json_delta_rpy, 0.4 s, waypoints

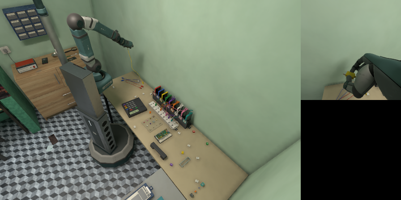R 480 -6 497, 38 48 -79, 64 -75 -15, 3, tips 19 34 107, 18 60 108, 7 44 63. Base. Camera -597 -919 1249, 59 35 -73, 53 -85 1

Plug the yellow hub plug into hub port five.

{"arm": {"position": {"x": 1.4, "y": -137.9, "z": 19.9}, "rotation": {"roll": -3.4, "pitch": -8.7, "yaw": -15.3}, "grip": 0.01, "thumb": {"thumb_x": 1.3, "thumb_y": 22.5, "thumb_z": -16.2}, "index": {"index_x": 5.0, "index_y": -21.6, "index_z": -14.4}, "middle": {"middle_x": 0.0, "middle_y": 0.1, "middle_z": 0.0}}}
